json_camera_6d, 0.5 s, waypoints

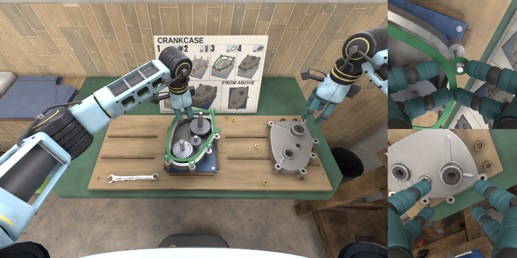R 381 -56 570, 0 57 82, 51 -70 49, 48, tips 19 -32 131, 19 32 131, -19 32 131, -19 -32 131. L -42 -52 647, 2 52 85, -31 -81 50, 22, tips 19 20 108, 19 -19 107, -19 -8 109, -19 9 109. Base. Head 0 55. Camera 606, 0 -57 -82
{"right": {"position": [0.381, -0.056, 0.570], "rotation": [-0.858, -0.420, 0.294, 0.513, -0.704, 0.491], "gripper": 0.048, "thumb": [0.019, -0.032, 0.131], "index": [0.019, 0.032, 0.131], "middle": [-0.019, 0.032, 0.131], "ring": [-0.019, -0.032, 0.131]}, "left": {"position": [-0.042, -0.052, 0.647], "rotation": [-0.950, 0.278, -0.145, -0.312, -0.805, 0.504], "gripper": 0.022, "thumb": [0.019, 0.020, 0.108], "index": [0.019, -0.019, 0.107], "middle": [-0.019, -0.008, 0.109], "ring": [-0.019, 0.009, 0.109]}, "base": [0.000, 0.000, 0.000], "head": [0.000, 0.961]}

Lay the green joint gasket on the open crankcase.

{"right": {"position": [0.381, -0.056, 0.570], "rotation": [-0.858, -0.420, 0.295, 0.513, -0.704, 0.491], "gripper": 0.048, "thumb": [0.019, -0.032, 0.131], "index": [0.019, 0.032, 0.131], "middle": [-0.019, 0.032, 0.131], "ring": [-0.019, -0.032, 0.131]}, "left": {"position": [-0.043, -0.037, 0.668], "rotation": [-0.950, 0.278, -0.144, -0.312, -0.806, 0.503], "gripper": 0.008, "thumb": [0.019, 0.018, 0.107], "index": [0.019, -0.017, 0.106], "middle": [-0.019, -0.002, 0.104], "ring": [-0.019, 0.003, 0.105]}, "base": [0.000, 0.000, 0.000], "head": [0.002, 0.961]}
